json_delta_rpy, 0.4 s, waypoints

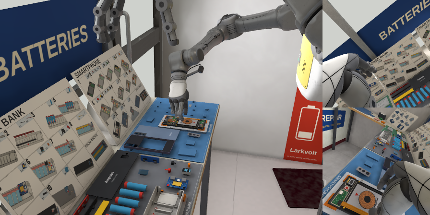R 515 -59 899, -18 2 -98, 3 100 1, 27, tips 15 20 123, 17 80 124, 7 47 80, -11 43 71. L 483 506 1346, 0 0 -100, -100 0 0, 104, tips 9 10 133, 25 -112 135, 6 -113 135, -11 -113 131. Base. Camera 299 1016 1464, 25 -87 -43, -96 -27 -1

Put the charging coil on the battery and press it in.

{"right": {"position": {"x": -9.4, "y": 0.5, "z": -4.5}, "rotation": {"roll": 0.6, "pitch": 0.1, "yaw": 0.0}, "grip": 0.08, "thumb": {"thumb_x": 2.9, "thumb_y": 14.5, "thumb_z": 0.1}, "index": {"index_x": 1.8, "index_y": -10.7, "index_z": 0.1}, "middle": {"middle_x": 0.0, "middle_y": 0.0, "middle_z": 0.1}, "ring": {"ring_x": 0.0, "ring_y": 0.1, "ring_z": -0.2}}, "left": {"position": {"x": -0.1, "y": -0.2, "z": 0.2}}, "base": {"forward": 0.0, "left": 0.1, "turn_left": 0.0}}
